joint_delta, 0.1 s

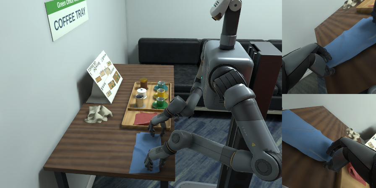R joints 3 32 -70 121 -22 -78 76, 346 -12 27, -1 4 -100, 100 4 0, 30, tips 16 23 124, 26 70 125, 6 70 124, -15 70 121. L joints -33 50 -34 133 -14 -51 62, 329 218 26, 0 -6 -100, -100 -4 0, 30, tips 17 -24 123, 26 -70 125, 6 -70 125, -15 -70 121. Torso joints 727. Base. Camera 260 1018 868, 15 -86 -49, -99 -16 -2

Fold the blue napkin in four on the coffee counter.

R499500499502498498500499t500500500i500500500m500500501r500500500 L492502502504496502501501t500500500i500500500m500500500r500500500 B500500500
